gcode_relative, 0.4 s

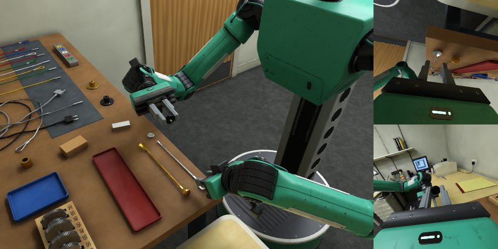R 621 -7 215, 13 99 0, 99 -13 -7, 22. L 573 89 45, 2 -74 -67, 100 2 0, 31. Camera 917 463 651, -46 -62 -64, -80 60 1

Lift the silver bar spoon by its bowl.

T1 G91 G1 X0.0 Y0.0 Z0.0 A0.0 B0.0 C0.0 S0.0
T2 G91 G1 X-0.7 Y-5.0 Z-6.4
